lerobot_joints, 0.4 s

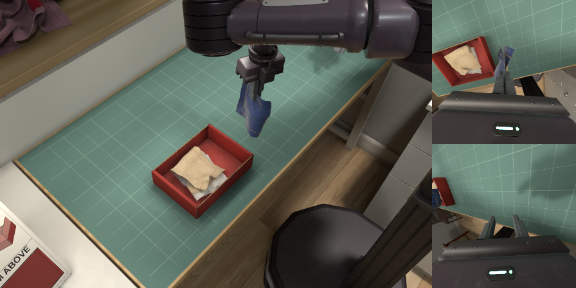R joints 4 57 -26 85 -67 1 -92, 366 -290 122, 0 53 -85, 0 -85 -53, 39. L joints 80 34 -108 105 -71 -15 -41, 394 129 203, 0 5 -100, -37 -93 -4, 3. Torso joints 922. Base. Camera -25 783 979, 39 -47 -79, -74 -67 3
{"right_j1.pos": 3.8, "right_j2.pos": 56.5, "right_j3.pos": -25.5, "right_j4.pos": 85.3, "right_j5.pos": -67.5, "right_j6.pos": 0.6, "right_j7.pos": -92.5, "right_grip.pos": 35, "left_j1.pos": 79.7, "left_j2.pos": 33.7, "left_j3.pos": -108.3, "left_j4.pos": 105.2, "left_j5.pos": -71.3, "left_j6.pos": -15.4, "left_j7.pos": -40.9, "left_grip.pos": 2, "t1.pos": 922.5, "forward.pos": 0.0, "left.pos": 0.0, "turn_left.pos": 0.0}

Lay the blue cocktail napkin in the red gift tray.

{"right_j1.pos": 3.7, "right_j2.pos": 56.6, "right_j3.pos": -25.4, "right_j4.pos": 85.5, "right_j5.pos": -67.5, "right_j6.pos": 0.7, "right_j7.pos": -92.4, "right_grip.pos": 35, "left_j1.pos": 80.4, "left_j2.pos": 43.4, "left_j3.pos": -108.9, "left_j4.pos": 107.7, "left_j5.pos": -70.8, "left_j6.pos": -16.1, "left_j7.pos": -36.7, "left_grip.pos": 3, "t1.pos": 921.6, "forward.pos": 0.0, "left.pos": -0.1, "turn_left.pos": 0.0}
